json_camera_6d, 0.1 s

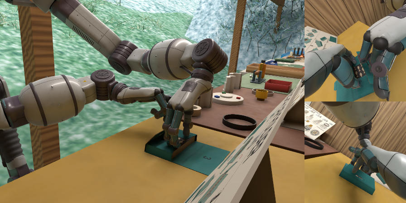R 42 70 775, 53 84 -8, 69 -49 -53, 0, tips 81 107 104, 26 61 154, 9 54 93. L 79 98 716, -5 96 28, 56 -21 80, 65, tips 20 -14 153, 29 -98 154, 6 -101 154. Base. Camera 335, 5 -96 -28
{"right": {"position": [0.042, 0.070, 0.775], "rotation": [0.488, -0.228, 0.842, 0.693, -0.485, -0.533], "gripper": 0.000, "thumb": [0.081, 0.107, 0.104], "index": [0.026, 0.061, 0.154], "middle": [0.009, 0.054, 0.093]}, "left": {"position": [0.079, 0.098, 0.716], "rotation": [-0.827, -0.196, 0.528, 0.561, -0.207, 0.801], "gripper": 0.065, "thumb": [0.020, -0.014, 0.153], "index": [0.029, -0.098, 0.154], "middle": [0.006, -0.101, 0.154]}, "base": [0.000, 0.000, 0.000]}

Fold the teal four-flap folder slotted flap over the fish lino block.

{"right": {"position": [0.046, 0.077, 0.773], "rotation": [0.489, -0.227, 0.842, 0.695, -0.482, -0.533], "gripper": 0.000, "thumb": [0.035, 0.052, 0.097], "index": [0.025, 0.058, 0.153], "middle": [0.009, 0.054, 0.093]}, "left": {"position": [0.078, 0.105, 0.719], "rotation": [-0.826, -0.198, 0.528, 0.562, -0.212, 0.800], "gripper": 0.067, "thumb": [0.022, -0.013, 0.153], "index": [0.029, -0.099, 0.154], "middle": [0.006, -0.101, 0.154]}, "base": [0.000, 0.000, 0.000]}
